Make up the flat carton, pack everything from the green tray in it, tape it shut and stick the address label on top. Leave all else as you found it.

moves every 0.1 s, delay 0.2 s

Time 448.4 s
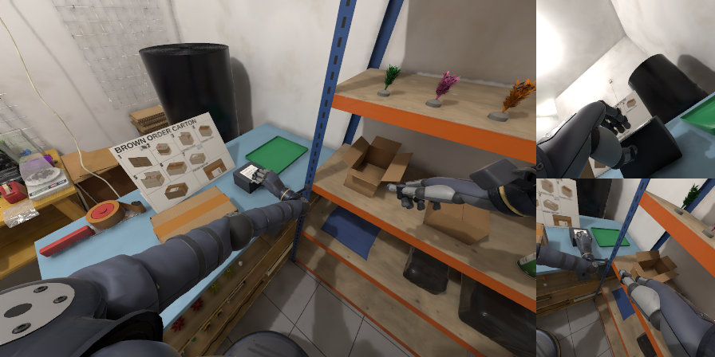C543 R579581305483598492503509600000t565596579i523580605m505584611r487578606l468569591e641561232 L495638399433546558535589469030t515476625i521431626m504431625r488430622l472428609e483605313 E517543

hold
hold
Lt500495500i500505500m500504500r500505500l500504500
Lt500494500i500506500m500505500l500505500
Lt500494500i500506500m500505500r500506500l500505500
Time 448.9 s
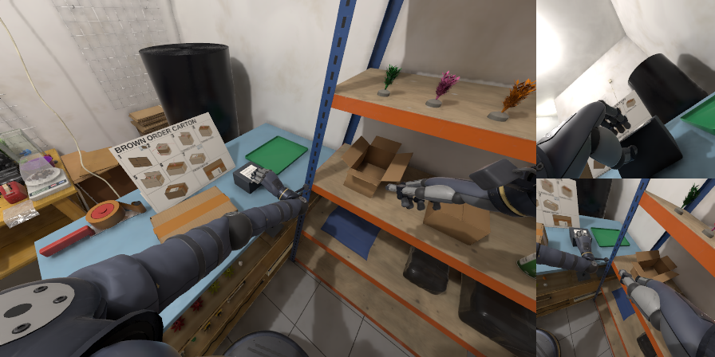C543 R579581305483598492503509600000t565596579i523580605m505584611r487578606l468569591e641561232 L494638400433547558535589469030t515476625i521431626m504431625r488430622l472428609e482604313 E517543

Lt500495500i500506500m500505500r500506500l500506500
Lt500495500i500506500m500505500r500506500l500506500
Lt500495500i500506500m500505500r500506500l500506500
Lt500495500i500503500m500505500r500506500l500506500
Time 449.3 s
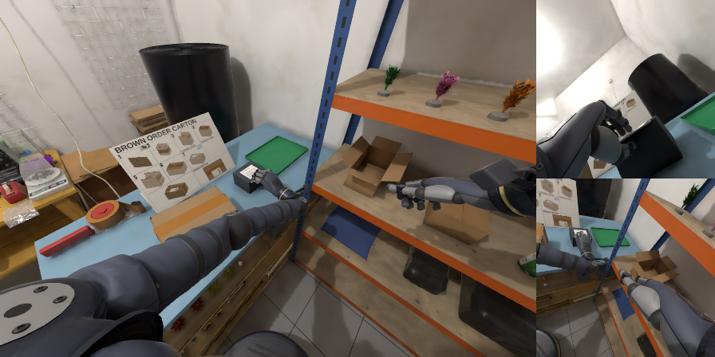C543 R579581305483598492503509600000t565596579i523580605m505584611r487578606l468569591e641561232 L494638400433547558535589469017t515469625i521438626m504437625r488437622l472434609e482604313 E517543

Lt500495500i500501499m500505500r500506500l500506500
Lt500495500m500501500r500506500l500506500
Lt500495499m500500499r500501499l501505500
Lt500498499i500502500m500502499r500503499l501502500
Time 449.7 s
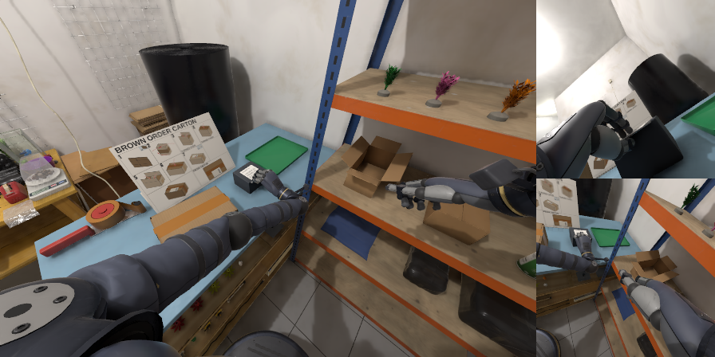C543 R579581305483598492503509600000t565596579i523580605m505584611r487578606l468569591e641561232 L494638400433546558535589469006t515462625i521441626m504442626r487444622l472443610e482604314 E517543

Lt500495498i500504499m500504499
Lt501492497i500506498m500505498r500503499
Lr501504498
hold
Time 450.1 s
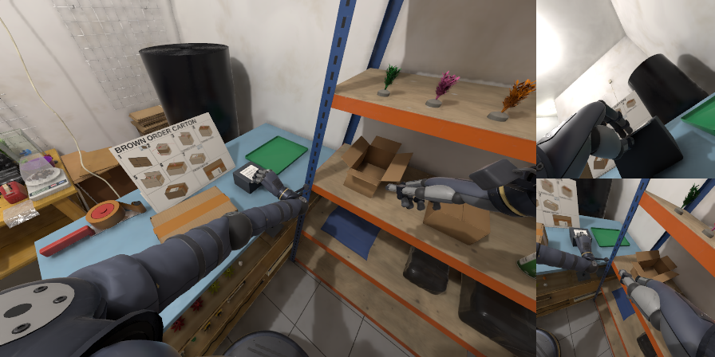C543 R579581305483598492503509600000t565596579i523580605m505584611r487578606l468569591e641561232 L494638400433546558535589469003t515461624i521442625m504442626r487445623l473446610e482604314 E517543

Lm500504499
Lr500503499
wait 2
L500498500
L499493501
L498487501
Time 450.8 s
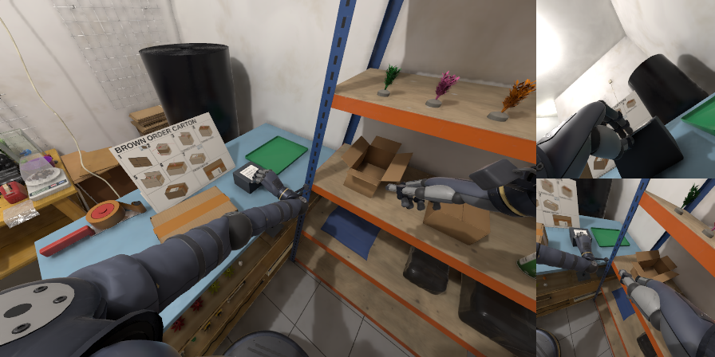C543 R579581305483598492503509600000t565596579i523580605m505584611r487578606l468569591e641561232 L494638400433546558534589469003t515460624i521443625m504442626r487445622l473446610e482604314 E517543

L497481502i500501500m500501499
L496477503i500501500m500500499
L498475502
L501478499
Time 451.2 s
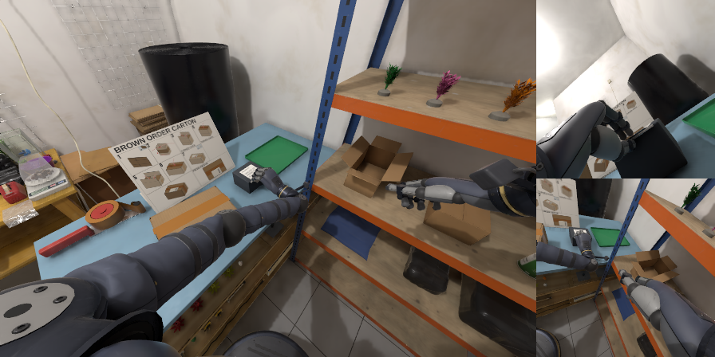C543 R579581305483598492503509600000t565596579i523580605m505584611r487578606l468569591e641561232 L493634400433547557535588468006t515468626i521447624m504446624r487448621l473446610e477604315 E517543

L498490499
Lt500496499i499502499m500502500
hold
hold
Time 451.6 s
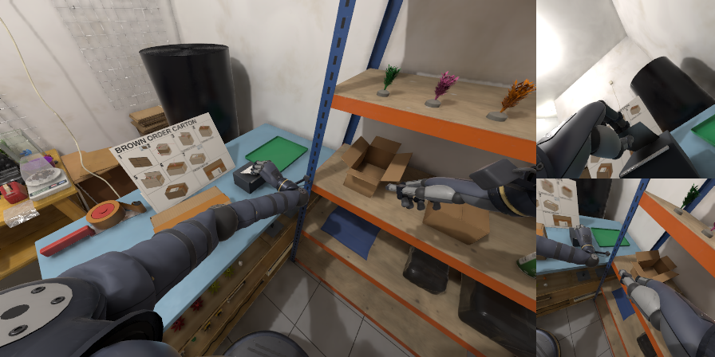C543 R579581306483598492503508600000t565596579i523580605m505584611r487578606l468569591e641561233 L493626401433547558535589469000t516458623i521446624m504445624r487448621l473446610e472603319 E517543

Li500503499
L500497499l500501500
L499490500
L499481500501500500500
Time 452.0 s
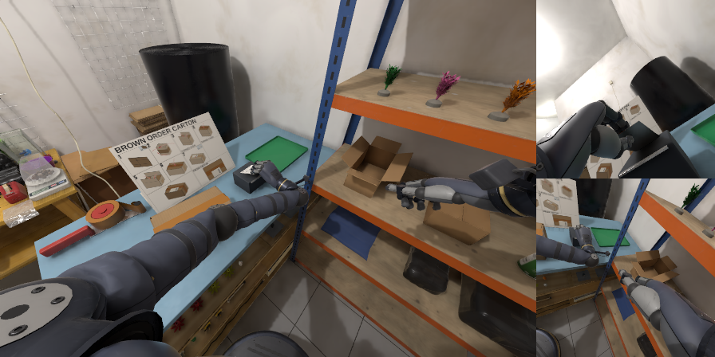C543 R579581305483598492503509600000t565596579i523580605m505584611r487578606l468569591e641561232 L493627401433546558535589469000t515458624i520446624m504446625r487448621l473446610e472603319 E517543

L501474499m500502499
L501469498
L502468498
L502468499
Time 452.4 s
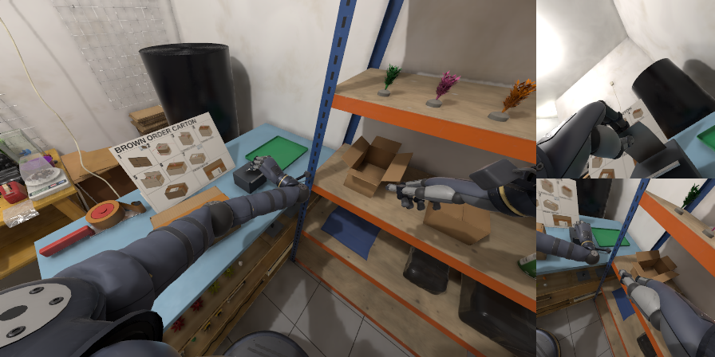C543 R579581305483598492503509600000t565596579i523580605m505584611r487578606l468569591e641561232 L493621401433546558535589470000t515458624i521446624m504446625r487448621l473447610e469601321 E517543

L502469498
L501471498
L501477499
L501484499
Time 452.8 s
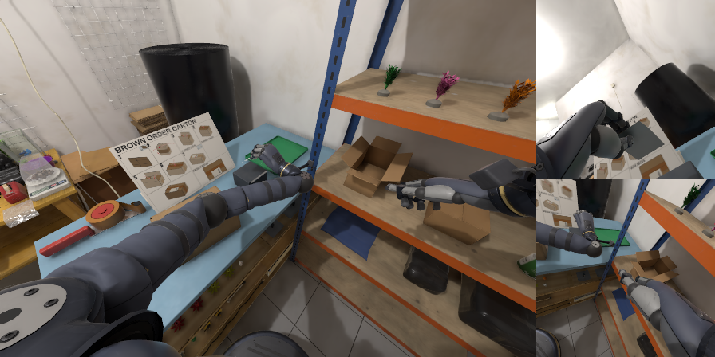C543 R579581305483598492503509600000t565596579i523580605m505584611r487578606l468569591e641561232 L494607400433546558535589470000t515458624i521446624m504446624r487448621l473447610e465597324 E517543

hold
L500498500
hold
hold
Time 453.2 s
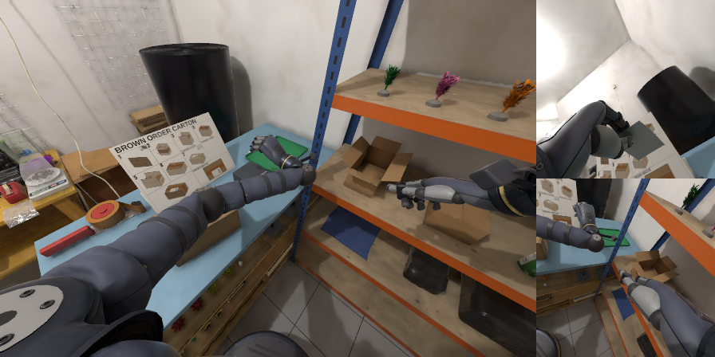C543 R579581305483598492503509600000t565596579i523580605m505584611r487578606l468569591e641561232 L494598399433546558535589470000t515458624i521446624m504446624r487448621l473447610e464594326 E517543

hold
hold
Le501504498
hold
L500501499
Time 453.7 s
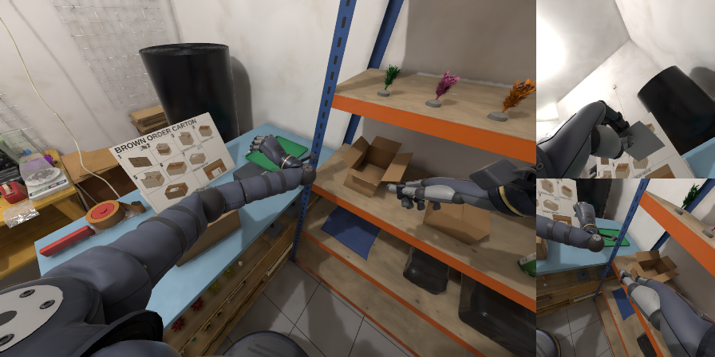C543 R579581305483598492503509600000t565596579i523580605m505584611r487578606l468569591e641561232 L494598399433546558535589470000t515458624i521446624m504446624r487448621l473447610e464594326 E517543

hold
L499500500
hold
B500500507
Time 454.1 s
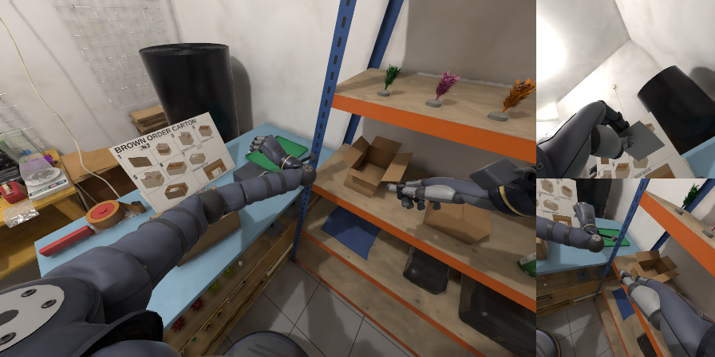C543 R579581305483598492503509600000t565596579i523580605m505584611r487578606l468569591e641561232 L494598399433546558535589470000t515458624i521446624m504446624r487448621l473447610e464595325 E517543

B500500523
B500500540
R497500502 L497501501t499496499m501503499 B500500551
B500500553
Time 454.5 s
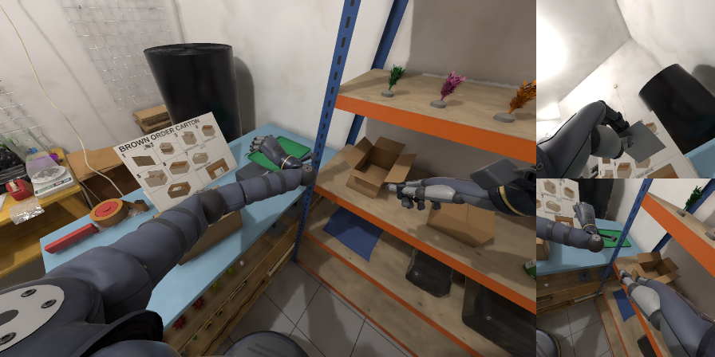C543 R579581306483598492503508600000t565596579i523580605m505584611r487578606l468569591e641561233 L494598399433546558535589470000t515458624i521446624m504446624r487448621l473447610e464595326 E517543

L498500500 B500500545
B500500529
R502500498 L502499498
R503500498 L504499499
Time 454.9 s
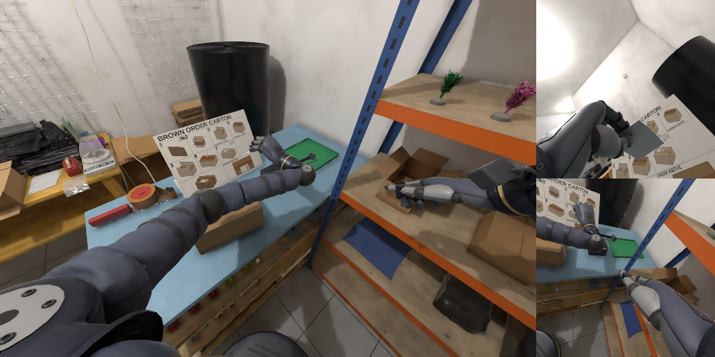C543 R579581306483598492503509600000t565596579i523580605m505584611r487578606l468569591e642561232 L494598399433546558535589470000t515459624i521446624m505447624r487448621l473447610e464595325 E517543

hold
hold
hold
hold
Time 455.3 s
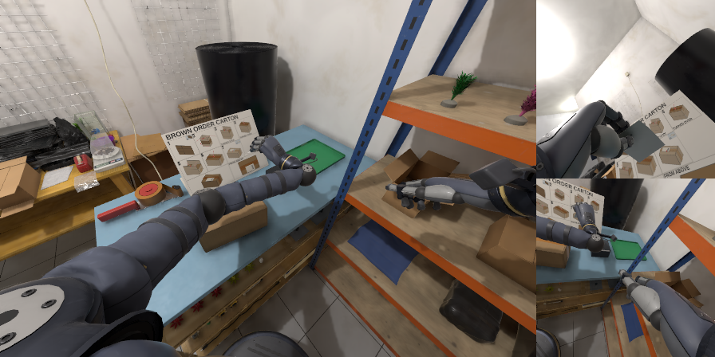C543 R579581306483598492503509600000t565596579i523580605m505584611r487578606l468569591e641561232 L494598399433546558535589470000t515459624i521446624m505447624r487448621l473447610e464595325 E517543

Ri500504503m500501501
Rt497503498i501522508m500513506r500506503l500501501
Rt496505496i502545503m499536509r499525509l498512506
Rt494506497i503549494m499554498r497545505l495531507
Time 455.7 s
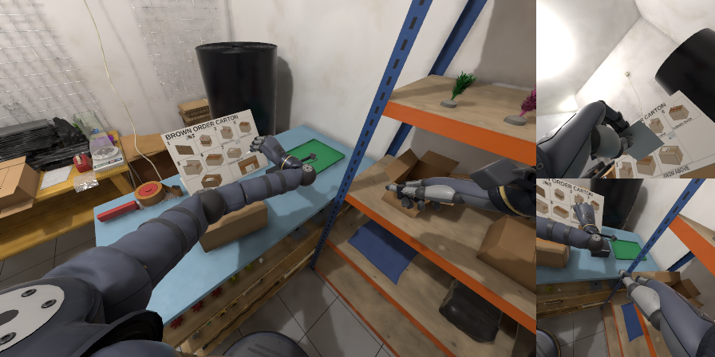C543 R579581306483598492503509600000t565596579i523581606m505585612r487578606l468569591e641561232 L494598399433546558535589470000t515459624i521446624m505447624r487448621l473447610e464595325 E517543

Rt496504497i502535487m499548487r496553490l493545497
Rt494504498i501516489m500526487l495536491
Rt496502499i501507492m500510491r499519487l497519489
Rm500506493r500507493l499507493
